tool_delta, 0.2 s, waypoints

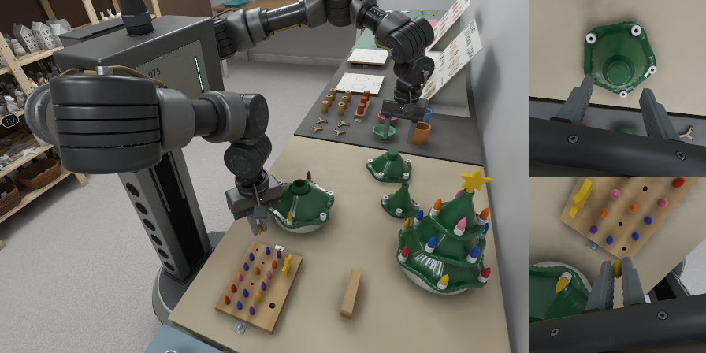R -55 529 465, 0 100 0, -91 0 -41, 11. L 360 512 778, 0 100 0, -87 0 50, 56. Base. Camera 1460, -5 63 77, 100 8 0

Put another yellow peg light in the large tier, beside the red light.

R419435489500499487498 L500500500 B500500500
